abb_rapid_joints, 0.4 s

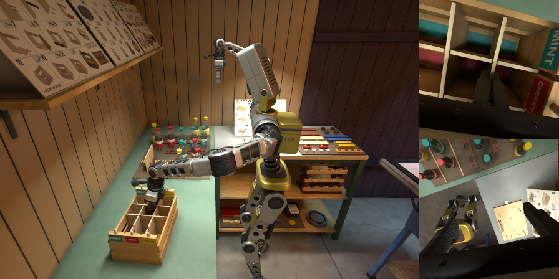R joints 6 138 21 89 -38 111 -164, 301 -357 510, 0 0 -100, 0 -100 0, 110. L joints 101 53 -123 79 -85 55 24, 550 367 98, 25 0 -97, -1 -100 0, 4. Torso joints 471. Base. Camera 219 1111 826, 9 -89 -45, -100 -9 0
T_ROB_R: MoveAbsJ [6.1,138.3,20.9,88.7,-38.4,110.7,-164.4], vmax, fine, tool0;
T_ROB_R: g_MoveTo 110.0;
T_ROB_L: MoveAbsJ [101.2,52.9,-122.6,78.9,-84.7,55.1,24.3], vmax, fine, tool0;
T_ROB_L: g_MoveTo 4.2;
Set_torso [471.0];
Set_base [0.0,0.0,0.0];

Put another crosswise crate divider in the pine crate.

T_ROB_R: MoveAbsJ [6.0,138.4,21.0,88.6,-38.3,110.7,-164.5], vmax, fine, tool0;
T_ROB_L: MoveAbsJ [100.8,53.1,-122.8,79.1,-84.9,54.5,24.5], vmax, fine, tool0;
T_ROB_L: g_MoveTo 18.2;
Set_base [0.0,-0.1,0.0];
